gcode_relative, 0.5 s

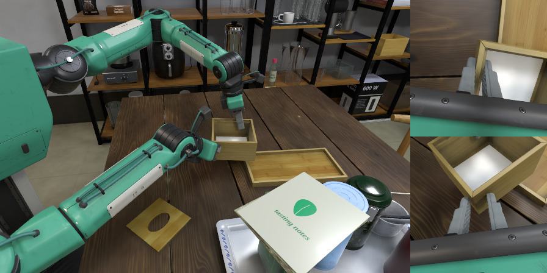R 454 436 112, -5 81 -58, 100 6 0, 25. L 455 604 109, 21 15 -97, 56 -83 -1, 11. Camera 799 -69 573, -49 66 -57, 81 59 0

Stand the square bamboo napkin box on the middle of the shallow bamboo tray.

T1 G91 G1 X56.5 Y4.5 Z-15.3 A0.1 B-0.2 C-8.6 S23.8
T2 G91 G1 X79.4 Y1.1 Z-15.1 A0.0 B0.5 C-8.4 S0.0
